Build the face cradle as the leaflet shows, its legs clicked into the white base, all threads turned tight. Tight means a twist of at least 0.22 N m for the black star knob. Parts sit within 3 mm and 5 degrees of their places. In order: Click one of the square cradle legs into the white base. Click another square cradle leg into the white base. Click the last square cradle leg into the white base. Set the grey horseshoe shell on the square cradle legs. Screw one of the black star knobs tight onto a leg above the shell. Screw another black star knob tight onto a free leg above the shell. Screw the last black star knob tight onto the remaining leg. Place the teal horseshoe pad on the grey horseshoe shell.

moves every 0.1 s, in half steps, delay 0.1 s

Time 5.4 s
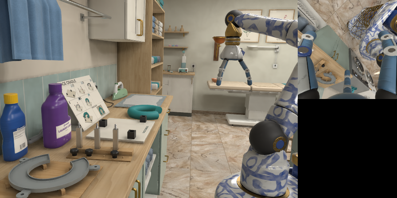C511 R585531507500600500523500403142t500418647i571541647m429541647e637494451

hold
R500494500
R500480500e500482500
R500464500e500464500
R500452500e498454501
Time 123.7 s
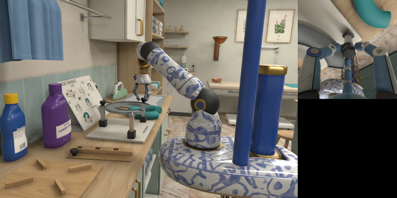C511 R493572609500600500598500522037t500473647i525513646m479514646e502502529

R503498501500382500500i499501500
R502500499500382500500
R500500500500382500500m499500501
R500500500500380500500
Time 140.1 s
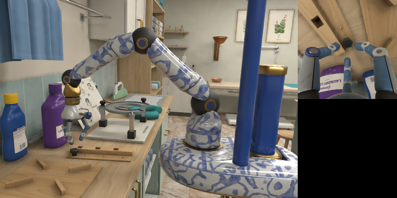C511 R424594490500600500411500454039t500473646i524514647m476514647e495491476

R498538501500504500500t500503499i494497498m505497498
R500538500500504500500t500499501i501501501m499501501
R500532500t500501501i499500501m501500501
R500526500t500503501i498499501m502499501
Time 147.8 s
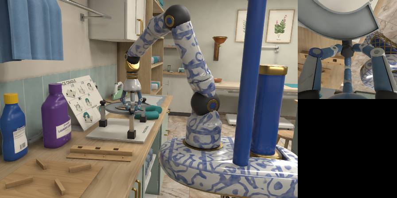C511 R481571539500600501592500461029t500477646i520511646m482512645e524471481

R499504498498440501500t500498500i501500500m498501500
R500500500498402501500t500498500i501500500m498501500
R500498500500384500500i500500499
R500498500500380500500i500499499
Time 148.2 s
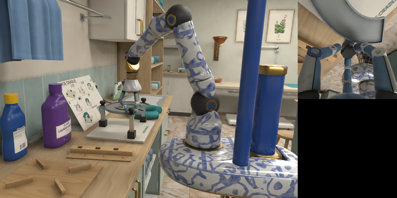C511 R481572539500600500599500512034t500475646i523513647m480513645e526470484

R500498500500382500500
R500498500500380500500
R500498500500380500500
R500500500500382500500
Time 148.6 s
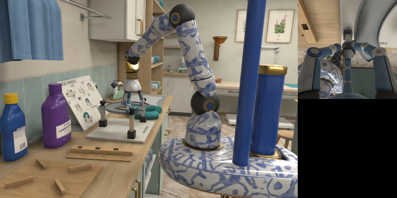C511 R481572539501600500554499584034t500475646i523512646m479513646e530469488

R499500503498382501500
R501500502500380500500
R500498500500380500500
R499498498500380500500i500501500
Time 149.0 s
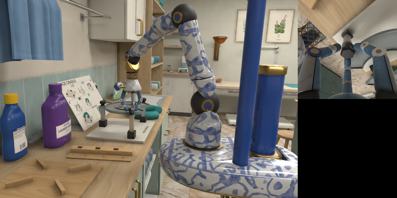C511 R481572539500600501469500595035t500475646i523512646m479513646e532468490

R500500500500380500500
R500500500499380498500
R500500500499382498500
R500500500500380500500
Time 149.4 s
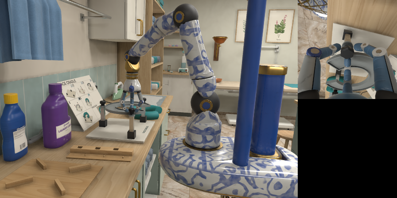C511 R481572539500600500407500537035t500475646i523513646m478513646e534468492

R500498500500380500500
R500498500500380500500
R500500500500382500500t500499500m499500500
R501500502500380500500
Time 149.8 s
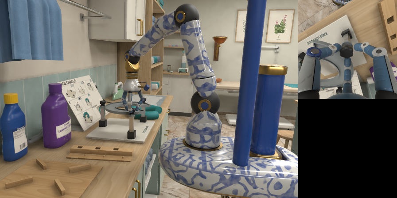C511 R480572539500600500408500461035t500475646i523513646m479513646e535468493

R500500500502380499500
R500500500502380499500i501500500
R500498500500380500500i501500501m499500501
R500498500499380498500t500499501
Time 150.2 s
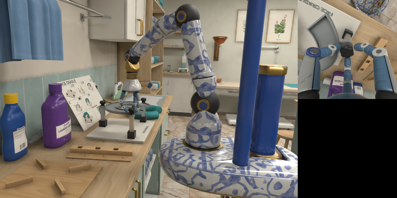C511 R480572539500600500482500402036t500474646i523513646m478513646e536468494

R500500500500382500500m499501501
R500500500500388500500t500502500i498499500m502499500
R501498502500430500500t500506500i495498500m504497500
R500500500500474500500i495498500m504497500
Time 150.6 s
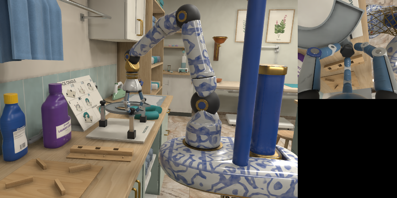C511 R481571539500600500560500420036t500474647i523513647m478513647e536468495

R500500500t500505500i495498500m504497500
Rt500500499i499500500m504498500
Rt500504498i495497498m504498498
Rt500511496i487492494m512494494
Rt500514495i484491492m514492493
R500500500500508500500
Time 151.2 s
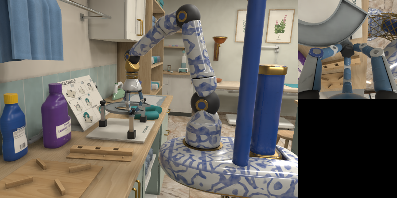C511 R481571539500600500563500423028t500478647i520511647m482511646e537468495

R500500500500548500500m513492493
R500500500500594500500
R499500498500616500500i484491492m514491493
R499500498500620500500t500514493i482489490m516490491
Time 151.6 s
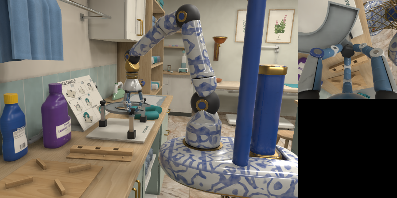C511 R480572539500600500543500410027t500479647i519511647m482511646e536468495

R501500497500622500500t500516493i480489489m518489490
R501500497500622500500t500517492i479488488m519489489
R499500498500622500500e491500489
R499500498500620500500
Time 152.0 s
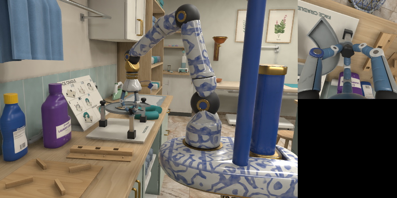C511 R480572539500600500457500410027t500478647i519511646m482510646e536468494

R499500498500620500500
R501500497498622501500
R501500497499622503500
R499500498500620500500
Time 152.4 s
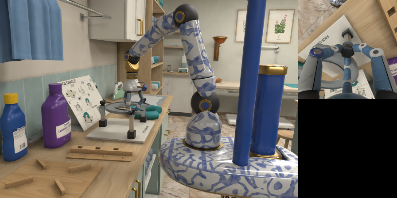C511 R481572539500600500401500487026t500479646i519511646m482510646e534468492

R498500496500620500500
R498500496500622500500
R499500498501622502500
R499500498501620502500
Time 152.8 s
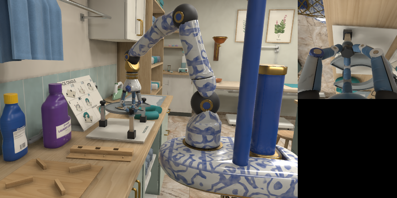C511 R481572539500600500421500561026t500479646i518511646m482510646e533468491

R499500498498620501500e491502487
R499500498498622501500
R498500496500622500500
R499500498500620500500
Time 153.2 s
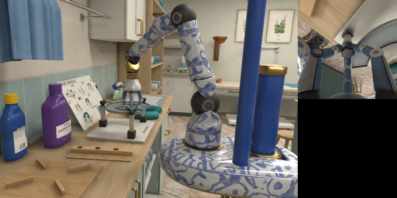C511 R481572539500600500509500600026t500479646i518511646m482511646e531469489

R499500498500620500500
R499500498500622500500
R499500498500622500500i480487489m519487489
R499502498500620500500e481504478
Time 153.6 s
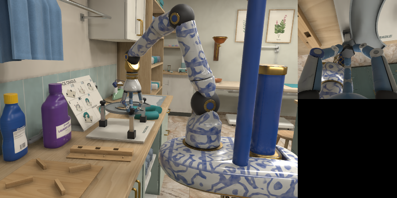C511 R481572539500600500583500556026t500479646i519511646m482511646e529469487

R499502498502620499500
R499502498502612499500
R499502498500572500500
hold
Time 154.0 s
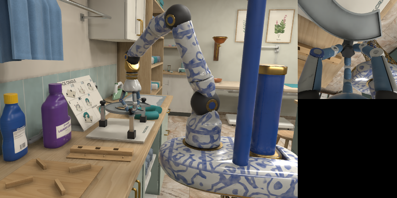C511 R481572539500600500596500473026t500479646i520511646m483511646e525470482

R499500498500504500500
hold
hold
R499502498500496500500t500512495i484491492m513490493
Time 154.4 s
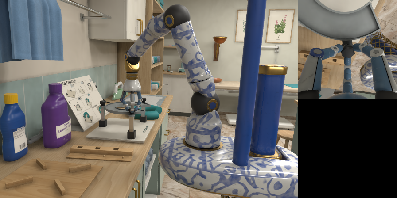C511 R481572539500600500592500461026t500479646i520511647m483511646e525471482

R499502498500494500500t500504499i494497498m505496498
R499500498500488500500t500499500i501500500m499500500
R499502498500476500500t500499500i501500500m499501500
R500502500500438500500t500499500i501500500m499501500
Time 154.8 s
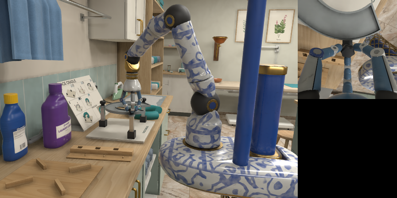C511 R480572539500600500594500467030t500477647i521512647m482511646e525470482

R500500500500402500500t500498500i501500500m498501500
R500498500500384500500t500496500i502501500m497502500
R500498500500380500500t500497499i502501499
R501500502500380500500
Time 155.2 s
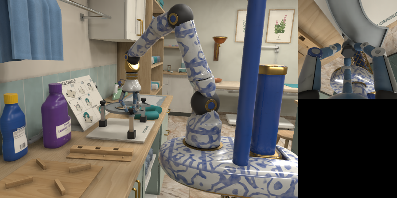C511 R480572539500600500597500525034t500475647i523513647m480512646e528469485

R501500502500382500500m498501500
R500500500500382500500t500499500
R500498500500380500500
R500498500500380500500i499500500m499500500
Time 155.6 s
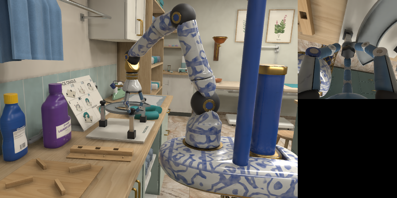C511 R480572539500600501532499595038t500473646i524514646m477514646e531468488

R500500500499380498500
R500500500499380498500
R500500500500382500500
R501500502500382500500
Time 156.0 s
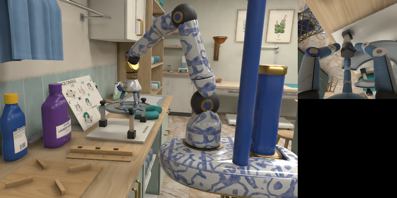C511 R480572539500600500447500585038t500473646i524514646m477514646e532468491

R500500500500382500500
R500498500499380498500
R500498500499380498500
R500500500500380500500
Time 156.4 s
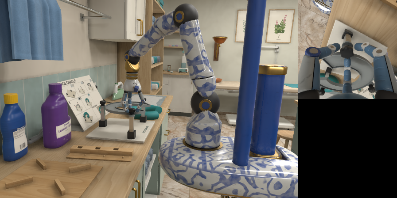C511 R481572539500600500401500513038t500473646i524514646m477514646e534468492

R500500500500380500500
R500498500500382500500
R501500502500382500500
R501500502500380500500
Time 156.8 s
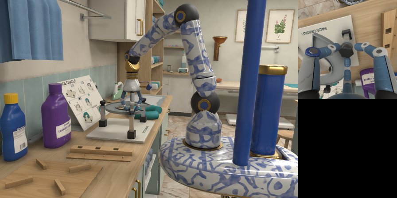C511 R480572539500600500427500432038t500473646i524514646m477514646e535468494

R500500500502380499500
R499500498502380499500
R500500500500382500500
R500498500500382500500
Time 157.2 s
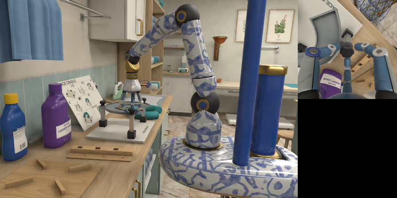C511 R480572539500600500495500400038t500473646i524514646m477514646e536468495

R500498500500388500500t500501500i498499500m502499500
R500500500500430500500t500504500i496498500m504498500
R501500502500474500500
R500500500t500504500i496498500m504498500
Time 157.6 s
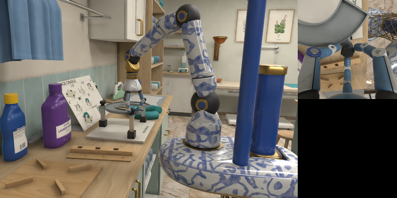C511 R480572539500600500563500423035t500474646i522513646m478513646e536468495

Rt500504500i496497500m504498500
Rt500499500i501500500m504498500
Rt500502499i496497498m504498498
Rt500509496i488493494m511493494
Rt500512496i484491493m513492493
Ri485492493
R500500500500508500500t500510496
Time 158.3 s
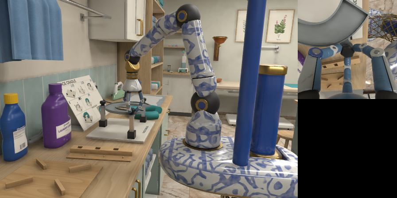C511 R481572539500600500565500424027t500478646i519511646m482510646e536468495

R500500500500550500500
R500500500500594500500
R500500500500616500500i485491493m513492493
R500500500500620500500t500512495i483490492m515491492
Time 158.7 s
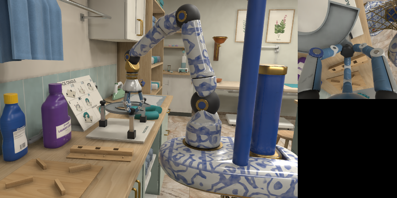C511 R480572539500600500534500406027t500478646i519511646m482511646e536468495

R500500500500622500500t500514493i481489490m517490490
R500500500500622500500t500515493m518489489
R502500499500622500500m518489490e492502490
R501500497499620503500
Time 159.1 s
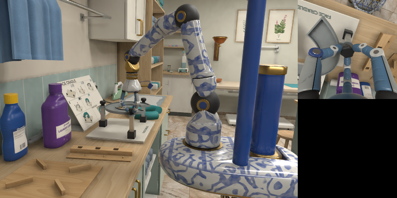C511 R480572539500600500459500409027t500478646i519511646m482510646e535468494

R501500497499620503500
R501500497500622500500
R499500498500622500500
R499500498500622500500
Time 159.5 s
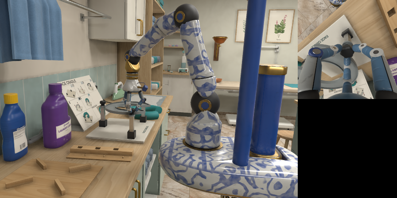C511 R481572539500600500401500486027t500478646i518511646m482510646e534468493

R501500497498620501500
R501500497498620501500
R498500496500622500500
R498500496500622500500e491502487
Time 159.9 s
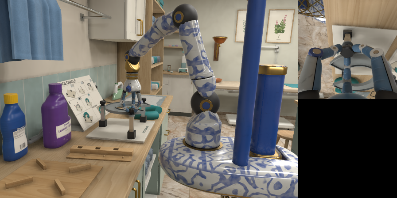C511 R481572539500600500420500559027t500478646i518511646m482510646e533468492

R498500496500620500500
R498500496500620500500
R498500496501620502500
R498500496501620502500
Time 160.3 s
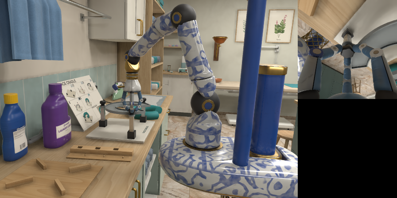C511 R481572539501600500496500600026t500479646i518512646m482511646e531469489

R498500496500622500500
R499500498500622500500
R499502498500622500500e480504481
R499502498500620500500
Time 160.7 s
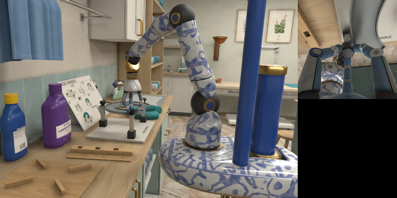C511 R481572539500600500582500557027t500479646i519512646m482511646e530469487

R498502496500620500500
R499502498500612500500
R499502498500572500500
R499502498500528500500
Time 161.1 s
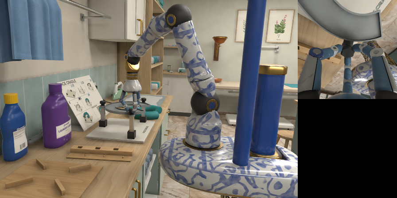C511 R481572539500600500597500475026t500479646i519511646m483511646e526470483

hold
hold
R499502498500496500500t500511496i485492493m513491493
R499502498498494501500t500504499i495497498m505497498
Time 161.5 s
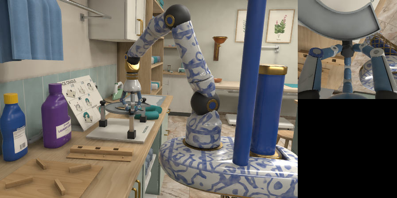C511 R481572539500600501593500462026t500479646i519511646m483511646e525470482

R499502498498488501500t500499500i501500500m499500500
R499502498500476500500t500499500i501500500m499501500
R500502500500440500500t500498500i501500500m499501500
R500500500500402500500t500498500i501500500m498501500
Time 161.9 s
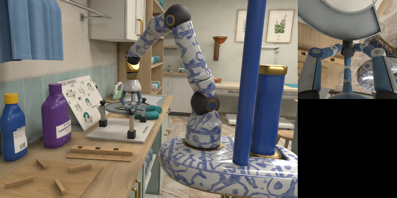C511 R480572539500600500596500471030t500477646i521513647m482511646e526470483

R500500500500384500500t500498500i501500500m498502500
R500498500500380500500t500499500
R501498502500380500500i501500499
R498498501500380500500
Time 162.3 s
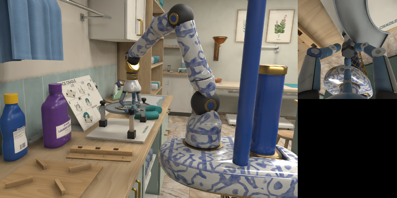C511 R481572539500600500588500547035t500475646i523514647m480513646e529469487

R500500500500380500500i501500500m498500500
R500500500500382500500t500499500m498500500
R500500500500382500500
R501500502500382500500m499500500
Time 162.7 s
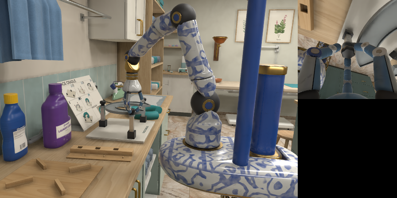C511 R480572539500600500520500598036t500474646i524513646m478513646e531468489

R501500502500380500500t500499500
R500498500499380498500
R500498500499382498500m499500500
R500500500500382500500
